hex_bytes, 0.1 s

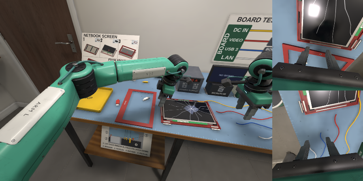R 439 368 331, 18 98 -2, 14 -1 99, 47. L 126 422 456, -19 98 2, -12 0 -99, 47. Base. Head 0 38. Camera 1312, 0 61 79, 100 0 0

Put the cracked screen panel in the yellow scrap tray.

8068078018008008009297FC7F980680080080092F800800800800800
